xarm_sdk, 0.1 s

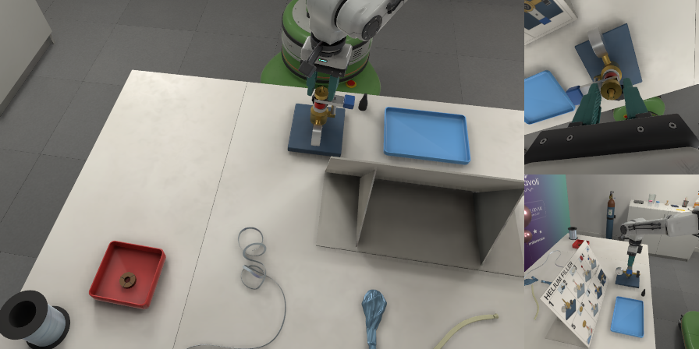R 795 50 145, 0 0 -100, -15 -99 0, 37. Base. Camera 1486 85 829, -54 -14 -83, -21 98 -3
arm.set_servo_cartesian([794.6, 49.8, 145.3, 180.0, -0.2, -8.4])
arm.set_gripper_position(333)
base.move(0.0, 0.0, 0.0)

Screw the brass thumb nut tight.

arm.set_servo_cartesian([794.8, 49.9, 144.9, 180.0, -0.2, 16.6])
base.move(0.0, 0.1, 0.0)
